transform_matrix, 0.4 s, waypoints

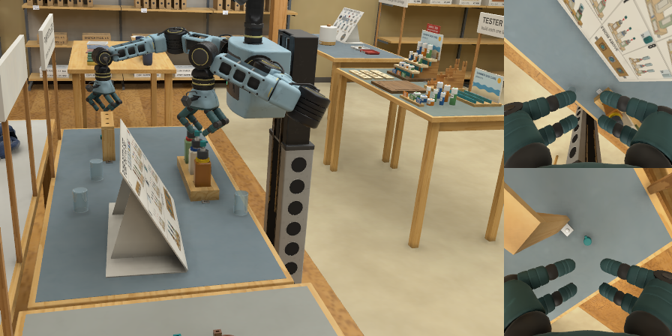R 545 -382 105, 0 0 -100, 75 -66 0, 28, tips 19 -22 109, 19 22 109, -19 22 109, -19 -22 109. L 289 407 252, 0 1 -100, 73 -68 0, 26, tips 19 21 109, 19 -21 109, -19 -21 109, -19 21 109. Base. Camera 543 1877 728, -25 -90 -35, -97 24 5
right matrix: 0.662 0.750 -0.001 0.545 0.750 -0.662 -0.002 -0.382 -0.002 0.001 -1.000 0.105; gripper: 0.028; thumb: 0.019 -0.022 0.109; index: 0.019 0.022 0.109; middle: -0.019 0.022 0.109; ring: -0.019 -0.022 0.109
left matrix: 0.682 0.731 0.002 0.289 0.731 -0.682 0.007 0.407 0.007 -0.003 -1.000 0.252; gripper: 0.026; thumb: 0.019 0.021 0.109; index: 0.019 -0.021 0.109; middle: -0.019 -0.021 0.109; ring: -0.019 0.021 0.109
base: 0.000 0.000 0.000

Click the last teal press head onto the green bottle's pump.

right matrix: 0.712 0.702 0.000 0.543 0.702 -0.712 0.004 -0.382 0.003 -0.003 -1.000 -0.005
left matrix: 0.683 0.731 0.000 0.290 0.731 -0.683 0.007 0.407 0.005 -0.005 -1.000 0.252; index: 0.019 -0.021 0.108
